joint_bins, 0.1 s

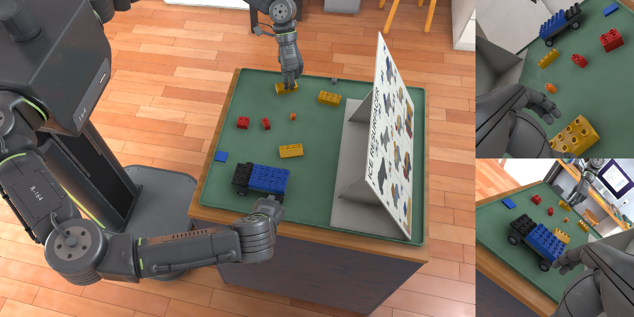R joints 85 41 -94 66 125 -67 -73, 587 -193 121, 0 0 -100, 3 100 0, 76, tips 12 -5 104, 20 84 105, 5 83 105, -9 34 55, -18 32 50. L joints 77 59 -97 76 123 -50 -66, 549 307 48, 0 0 -100, -41 91 0, 45, tips 13 -11 105, 20 -68 106, 5 -68 105, -8 -34 56, -18 -33 50. Torso joints 684. Base. Camera 691 -512 958, -21 48 -85, 97 24 -10

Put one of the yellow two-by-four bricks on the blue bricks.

128 128 128 128 128 128 128 239 128 128 128 128 128 128 128 128 128 128 128 128 128 128 128 128 128 128 128 128 128 128 141 128 128 128 128 128 128 128 128 128 128 128 128 128 128 128 128 128 128 128
